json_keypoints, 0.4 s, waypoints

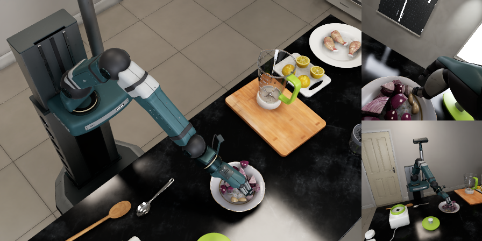R 747 187 982, 36 27 -89, 93 -2 37, 14, tips 15 26 124, 15 67 126, 6 44 74. Camera 1114 -378 2320, -44 36 -82, 66 75 -3
{"arm": {"points": [703.4, 155.6, 1089.7, 730.9, 187.7, 976.1, 762.6, 187.1, 988.7], "thumb": [15.1, 26.1, 124.4], "index": [15.3, 66.9, 125.6], "middle": [6.2, 43.5, 74.0]}}

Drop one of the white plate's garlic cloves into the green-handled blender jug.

{"arm": {"points": [702.0, 153.1, 1040.5, 730.2, 187.1, 927.6, 761.9, 186.0, 940.4], "thumb": [14.5, 26.6, 124.7], "index": [15.2, 67.2, 125.6], "middle": [6.2, 43.5, 73.8]}}
